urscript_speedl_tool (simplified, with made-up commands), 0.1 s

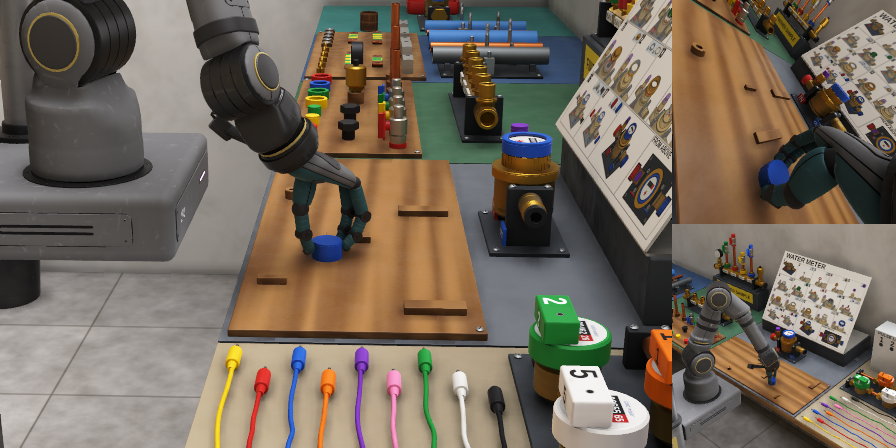R -7 417 1157, 0 100 0, 88 0 47, 29, tips 13 16 105, 20 58 106, 6 58 106. Base. Camera 1264, 0 32 95, 100 0 0

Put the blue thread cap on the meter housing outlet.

speedl(in_tool([-0.008, 0.002, -0.005, 0.00, 0.00, 0.00]), a=5)
rq_move(217)
set_thumb([0.008, 0.075, -0.025])
set_index([-0.008, -0.029, -0.013])
set_middle([-0.005, -0.032, -0.010])
set_base([0.000, 0.000, 0.00])
